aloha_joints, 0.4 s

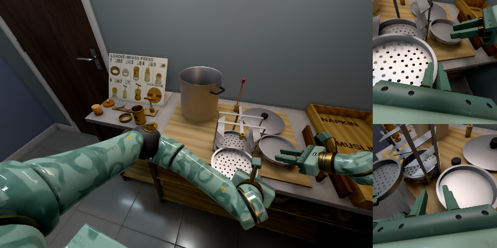R joints 81 46 -105 76 -37 31 -89, 590 -188 928, 38 72 -58, 89 -46 0, 36. L joints 69 3 -104 100 35 -98 -54, 459 -97 926, 79 -23 -57, -27 -96 1, 9. Torso joints 369. Base. Camera 132 30 1412, 68 27 -68, 37 -93 0
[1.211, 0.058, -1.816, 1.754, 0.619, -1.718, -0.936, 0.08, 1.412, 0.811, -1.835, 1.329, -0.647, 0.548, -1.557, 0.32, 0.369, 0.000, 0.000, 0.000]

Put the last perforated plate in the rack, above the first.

[1.288, 0.048, -1.819, 1.554, 0.592, -1.448, -1.072, 0.00, 1.411, 0.812, -1.834, 1.330, -0.647, 0.548, -1.558, 0.32, 0.369, 0.000, 0.000, 0.000]
